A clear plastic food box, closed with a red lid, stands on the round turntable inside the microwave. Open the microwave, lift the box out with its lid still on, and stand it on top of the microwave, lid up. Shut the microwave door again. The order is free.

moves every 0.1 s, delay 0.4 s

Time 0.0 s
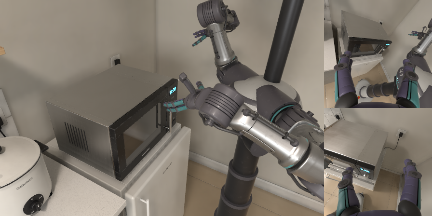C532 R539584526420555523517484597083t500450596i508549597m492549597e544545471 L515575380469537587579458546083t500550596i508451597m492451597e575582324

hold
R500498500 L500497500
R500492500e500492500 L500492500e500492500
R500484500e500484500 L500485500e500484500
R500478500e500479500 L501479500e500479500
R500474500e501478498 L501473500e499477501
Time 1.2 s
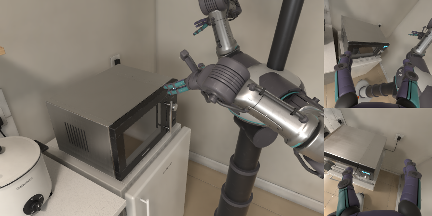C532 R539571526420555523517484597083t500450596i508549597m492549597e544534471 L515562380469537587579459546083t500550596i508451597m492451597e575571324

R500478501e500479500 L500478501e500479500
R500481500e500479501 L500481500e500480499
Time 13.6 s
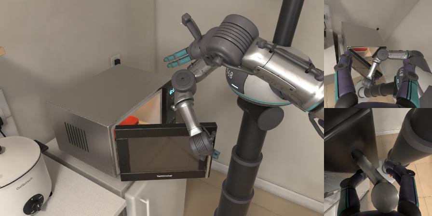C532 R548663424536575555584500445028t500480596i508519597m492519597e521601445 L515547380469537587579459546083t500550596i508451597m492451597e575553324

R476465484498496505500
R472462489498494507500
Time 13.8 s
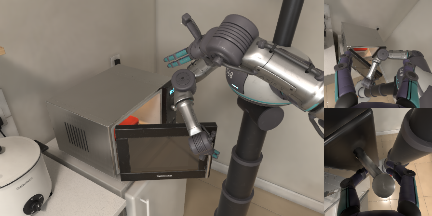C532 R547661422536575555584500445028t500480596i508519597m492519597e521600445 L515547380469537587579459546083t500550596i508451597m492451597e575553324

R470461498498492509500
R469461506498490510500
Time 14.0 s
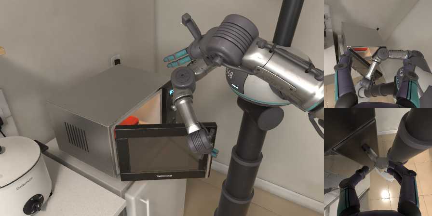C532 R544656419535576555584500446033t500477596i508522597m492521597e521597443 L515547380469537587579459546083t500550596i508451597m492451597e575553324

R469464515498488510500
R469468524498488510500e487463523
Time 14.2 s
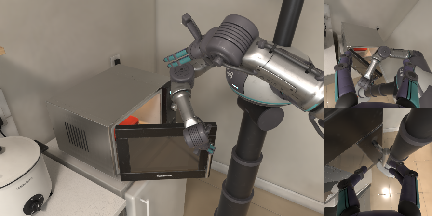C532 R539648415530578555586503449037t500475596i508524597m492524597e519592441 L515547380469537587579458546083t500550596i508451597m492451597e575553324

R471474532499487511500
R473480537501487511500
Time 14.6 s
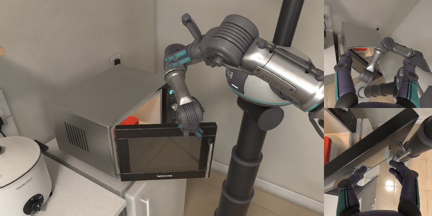C532 R525632419509583555592514463038t500475596i508524597m492524597e513578445 L515547380469537587579458546083t500550596i508451597m492451597e575553324

R477502545502487512500
R479507545503488512500
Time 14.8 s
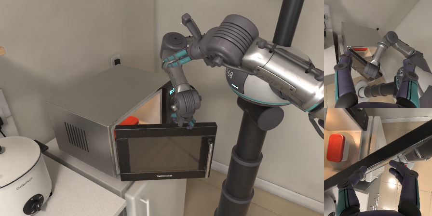C532 R518627426497584554593522472038t500475596i508524597m492524597e511570451 L515547380469537587579458546083t500550596i508451597m492451597e575553324

R481512544503489513500e501500534
R482515543503489514500e502505531
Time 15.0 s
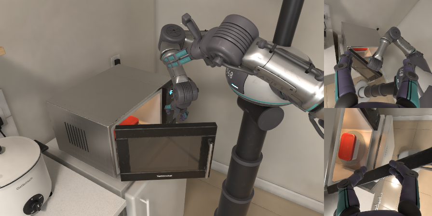C532 R512625435485583554594529481038t500475596i508524597m492524597e509565458 L515547380469537587579458546083t500550596i508451597m492451597e575553324

R484518541503490515500
R486519537504492515500
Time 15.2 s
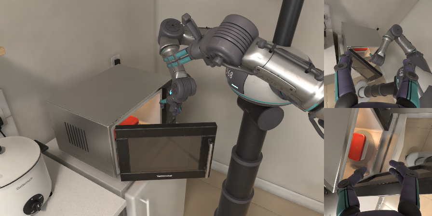C532 R507626445472580553592538490038t500475596i508524597m492524597e509562466 L515547380469537587579458546083t500550596i508451597m492451597e575553324

R489517531504493514500
R492514525503494513500
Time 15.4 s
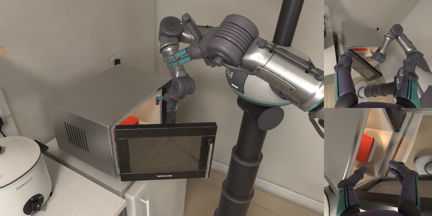C532 R502628454460576552588547499038t500475596i508524597m492524597e509562473 L515547380469537587579459546083t500550596i508451597m492451597e575553324

R494510518502495510500
R496506512501497506500
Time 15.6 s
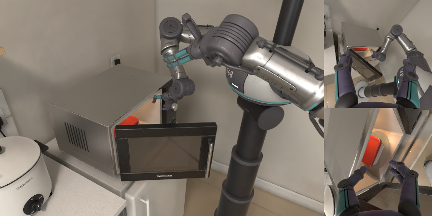C532 R498633463449570550582557506038t500475596i508524597m492524597e509564479 L515547380469537587579459546083t500550596i508451597m492451597e576553324

R498503506501499503500
R500501502
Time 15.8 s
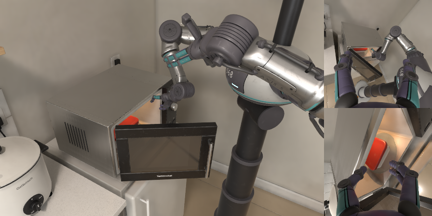C532 R496636469440563549576564511038t500475596i508524597m492524597e510567482 L515547380469537587579458546083t500550596i508451597m492451597e576553324

hold
hold
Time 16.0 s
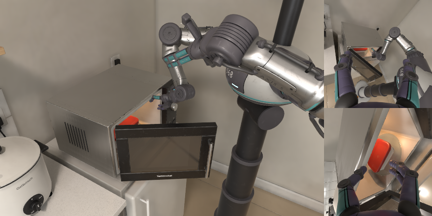C532 R495638472434558548571569514038t500475596i508524597m492524597e510569483 L515547380469537587579459546083t500550596i508451597m492451597e576553324

R500502500e500502501 L500502500e500503500
R500508500e500508501 L500508500e500510500
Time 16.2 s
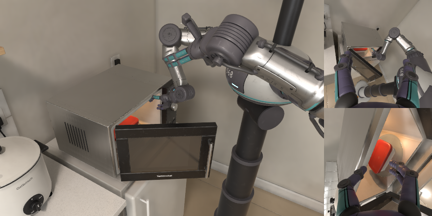C532 R494638473433557548570570515038t500475596i508524597m492524597e510570484 L515547380469537587579459546083t500550596i508451597m492451597e575553324

R500516500e500516500 L501515500e500517500
R500522500e500522499 L501522500e501521500
R501526500e500526499 L500527500e501524499
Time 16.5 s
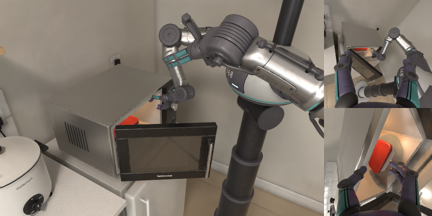C532 R494638473433557548570570515038t500475596i508524597m492524597e510570484 L515547380469537587579459546083t500550596i508451597m492451597e575553324

R501523500e500523500 L500523500e500522500
R500522500e500522500 L500522500e500522500
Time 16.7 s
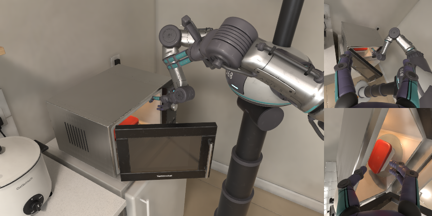C532 R494640473433557548570570515038t500475596i508524597m492524597e510572484 L515548380469537587579459546083t500550596i508451597m492451597e575555324

R500522500e500522500 L500522500e500522500
R500519500e500520501 L500519500e499521500
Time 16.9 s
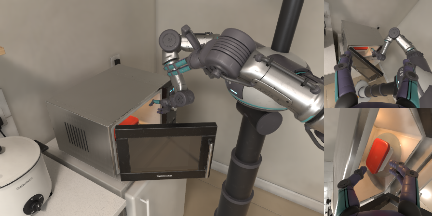C532 R494645473433557548570570515038t500475596i508524597m492524597e510576484 L515553380469537587579458546083t500550596i508451597m492451597e576559324

R500512500e501514502 L501512500e499517501
R500505500
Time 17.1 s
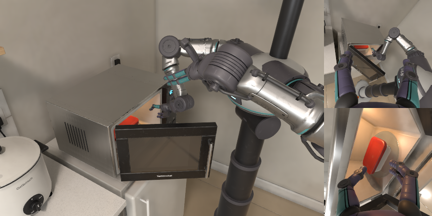C532 R494650473433557548570570515038t500475596i508524597m492524597e510582484 L515559380469537587579459546083t500550596i508451597m492451597e576564324

hold
L500500501
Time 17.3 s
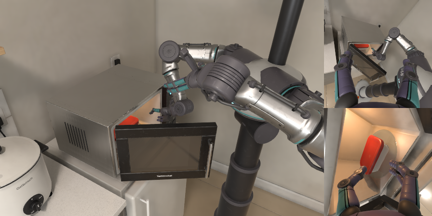C532 R494655473433557548570570515038t500475596i508524597m492524597e510587484 L515564380469537587579459546083t500550596i508451597m492451597e576569324

hold
hold
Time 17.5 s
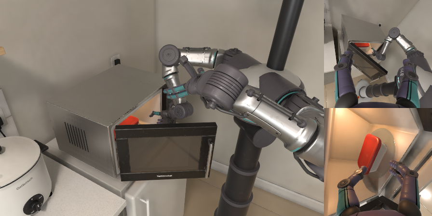C532 R494658473433557548570570515038t500475596i508524597m492524597e510590484 L515566380469537587579458546083t500550596i508451597m492451597e575573324

R495504502497499502500
R489509503495499505500
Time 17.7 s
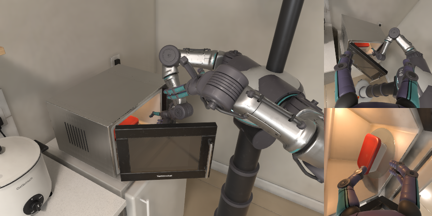C532 R494658473433557548570570515038t500475596i508524597m492524597e510590484 L515566380469537587579459546083t500550596i508451597m492451597e575573324

R482514504493499508500
R477518504491500511500
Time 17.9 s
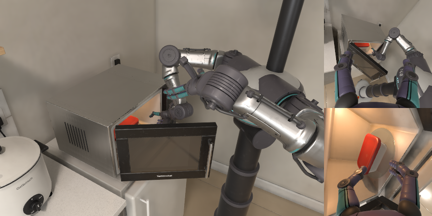C532 R494658473433557548570570515038t500475596i508524597m492524597e510590484 L515567380469537587579458546083t500550596i508451597m492451597e575573324

R476520503491502513500
R477520501491504514500
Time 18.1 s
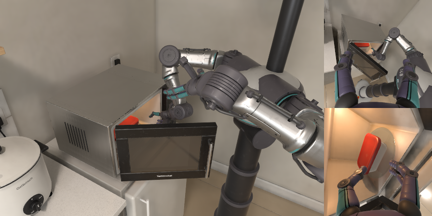C532 R493659473432557546569571514038t500475596i508524597m492524597e510590485 L515567380469537587579458546083t500550596i508451597m492451597e575573324

R479519499491505515500
R481517498492507515500
